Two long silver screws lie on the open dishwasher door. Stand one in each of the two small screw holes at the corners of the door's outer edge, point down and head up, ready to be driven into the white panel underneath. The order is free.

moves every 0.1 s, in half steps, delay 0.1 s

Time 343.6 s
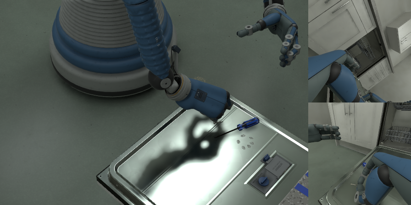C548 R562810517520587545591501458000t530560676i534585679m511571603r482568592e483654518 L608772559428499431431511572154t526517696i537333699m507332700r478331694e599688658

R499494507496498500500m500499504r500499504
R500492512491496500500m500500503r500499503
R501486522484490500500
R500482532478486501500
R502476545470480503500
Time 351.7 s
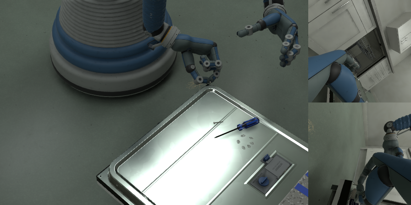C548 R565821557536556426591496541000t530561676i534585679m511570608r482566596e503680554 L608772559428499431431511572154t526517696i537333698m507332700r478331694e599688658

Rm499500501r500500501
Rm499500502
Ri500499499m500500501
Rt500501500i500499500m501500500
Rt500499500i500501500m501500499r500500499
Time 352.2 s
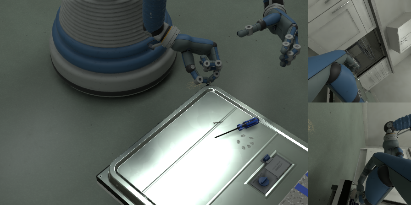C548 R565821557536556426591496541000t530561676i533585679m511570609r482567596e503680554 L608772559428499431431511572154t526517696i537333698m507332700r478331694e599688658

Rt500497500i500502500m500500499
Rt500496500i499504500
Rt500493500i499510500m499500503r500499503
Rt500496500m499502505r500498507
Rt500499500m500502506r500499508
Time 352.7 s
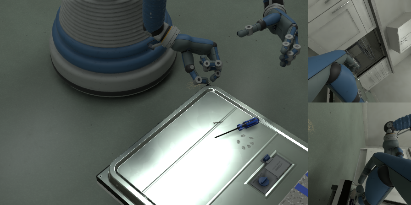C548 R565821557536556426591496541001t530555676i533593679m511570610r482566597e503680554 L608772559428499431431511572154t526517696i537333698m507332700r478331694e599688658

Rm500501505r500499506
Rr500500504
Rm500500503
Rm500500503
Rr500500501
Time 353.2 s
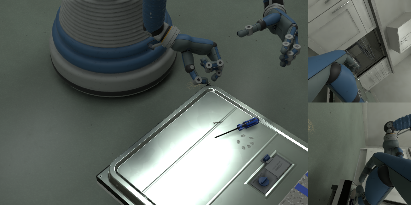C548 R565821557536556426591496541003t530555676i532596679m511571616r482565606e503680554 L608772559428499431431511572154t526517696i537333698m507332700r478331694e599688658

Rm500499502
hold
Rm500499501
hold
R498496501t500498500i500501499
R498492504
R496484509
R495474515
R490460522
R486444528
